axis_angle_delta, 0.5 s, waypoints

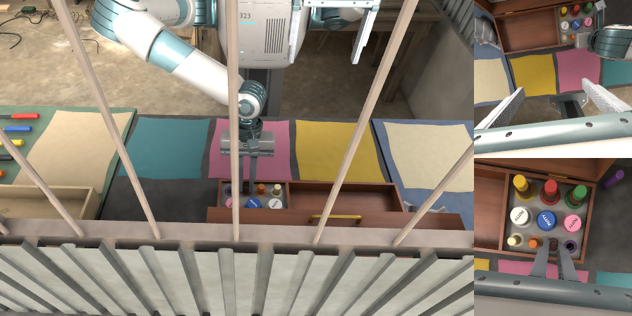R 639 -43 58, 21 -1 -98, -1 -100 1, 17. L 509 120 375, 0 0 -100, 0 -100 0, 128. Base. Camera 1144 -45 784, -64 -3 -77, -3 100 -1

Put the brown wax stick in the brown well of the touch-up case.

right position: 0.0 -0.1 -0.4; gripper: 3.2
left position: 0.0 0.0 0.0
base: 0.0 0.0 0.0
